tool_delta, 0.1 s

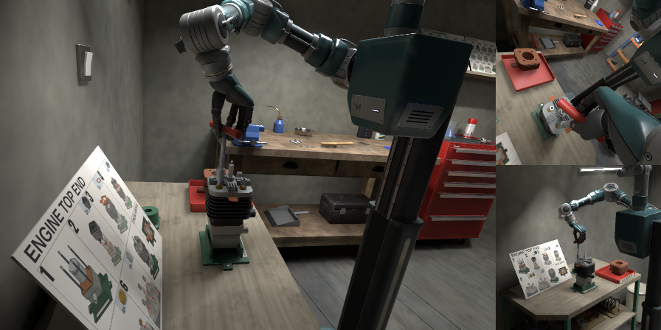R -40 135 644, -9 100 -4, 72 9 68, 3, tips 16 36 125, 21 52 125, 4 55 125, -13 48 121, -28 52 109. Base. Camera 1265, 4 30 95, 99 -12 0

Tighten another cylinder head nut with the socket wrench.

R500500499500500500497t496511496i500496499m501498500r500499500l501499499 B500500500
